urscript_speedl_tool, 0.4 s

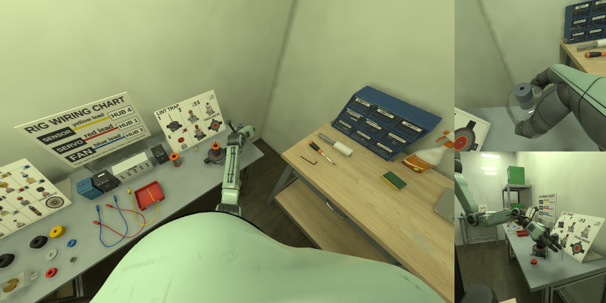R 82 719 705, -28 69 66, 92 0 38, 90, tips 19 5 149, 30 117 151, 8 112 150, -13 52 67. Camera 867, 0 80 60, 100 0 0

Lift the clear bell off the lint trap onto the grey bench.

speedl(in_tool([-0.093, -0.002, 0.090, 0.00, -0.01, 0.01]), a=5)
rq_move(89)
set_thumb([0.000, 0.000, 0.000])
set_index([0.000, 0.000, 0.000])
set_middle([0.000, 0.000, 0.000])
set_ring([0.000, 0.000, 0.000])
